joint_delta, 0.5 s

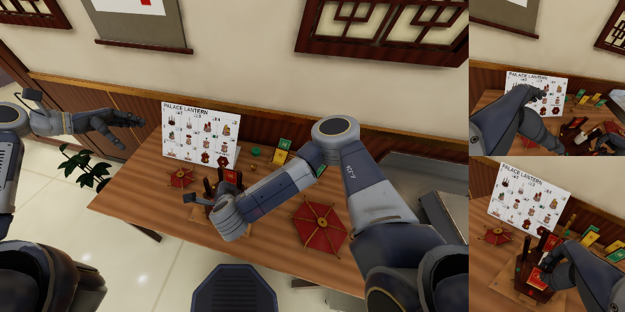R joints 0 82 -116 113 33 -87 145, 365 61 180, 9 29 -95, 97 -24 2, 1, tips 15 38 124, 24 54 126, 6 53 124, -10 43 56, -22 42 50. L joints 76 67 -58 80 111 -81 8, 489 323 389, -11 -78 -62, -99 14 0, 96, tips 15 12 123, 21 -106 124, 4 -106 125, -13 -107 122, -28 -104 102. Torso joints 642. Base. Camera 110 2 738, 64 0 -77, 1 -100 0

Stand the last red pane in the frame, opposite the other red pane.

R494474471477469516514499t500505498i499498498m500498499r500500500l500500500 L499500500499500500499500 B500500500
